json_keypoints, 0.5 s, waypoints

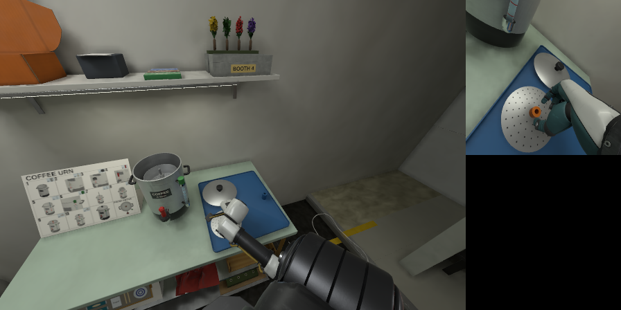R 386 -369 52, 0 1 -100, 88 -48 0, 23, tips 15 21 124, 15 73 126, 7 44 74, -10 40 66, -22 39 60. Base. Head -46 35. Camera 58 -68 747, 56 -59 -58, -72 -69 1
{"arm": {"points": [386.5, -369.6, 172.2, 367.8, -358.7, 52.3, 405.1, -379.1, 52.2], "thumb": [14.7, 20.7, 124.3], "index": [14.7, 72.5, 125.7], "middle": [6.6, 43.9, 73.8], "ring": [-10.1, 40.0, 66.3], "little": [-21.7, 39.3, 59.6]}, "base": [0.0, 0.0, 0.000], "head": [-0.803, 0.603]}

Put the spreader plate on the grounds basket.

{"arm": {"points": [387.4, -370.7, 144.3, 368.7, -359.7, 24.4, 406.1, -380.3, 24.2], "thumb": [14.9, 20.6, 124.3], "index": [14.5, 72.8, 125.7], "middle": [6.5, 43.2, 73.5], "ring": [-10.2, 40.3, 65.6], "little": [-21.4, 39.3, 59.6]}, "base": [0.0, -0.1, 0.000], "head": [-0.802, 0.604]}
